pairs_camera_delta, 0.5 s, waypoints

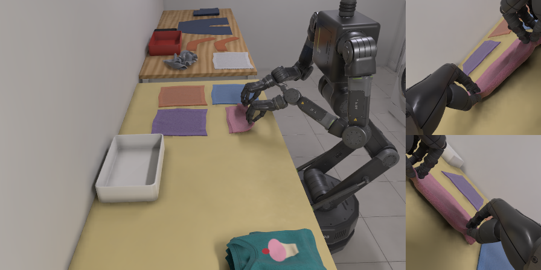R 220 -162 1718, -41 78 47, -87 -19 -45, 0, tips 14 39 125, 22 50 126, 8 52 126, -13 47 122, -28 49 109. L 225 -70 1571, -42 78 47, 89 46 2, 1, tips 17 -35 125, 22 -51 126, 7 -51 126, -13 -47 121, -28 -49 109. Base. Camera 823, -3 -85 -53

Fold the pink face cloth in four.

R: position x=+0 y=-1 z=-1 rotation rx=+0.6 ry=+7.6 rz=-12.2 thumb thumb_x=+6 thumb_y=+41 thumb_z=-22 index index_x=-4 index_y=-22 index_z=-11 middle middle_x=-3 middle_y=-12 middle_z=-7 ring ring_x=+0 ring_y=+0 ring_z=+0 little little_x=+0 little_y=+1 little_z=+0 | L: position x=+0 y=-2 z=-1 rotation rx=+0.5 ry=+7.8 rz=-11.9 grip=-1 thumb thumb_x=+4 thumb_y=-39 thumb_z=-20 index index_x=-3 index_y=+24 index_z=-12 middle middle_x=-2 middle_y=+13 middle_z=-7 ring ring_x=+0 ring_y=-1 ring_z=+0 little little_x=+0 little_y=+0 little_z=+0 | base forward=+0 left=+0 turn_left=+0.0
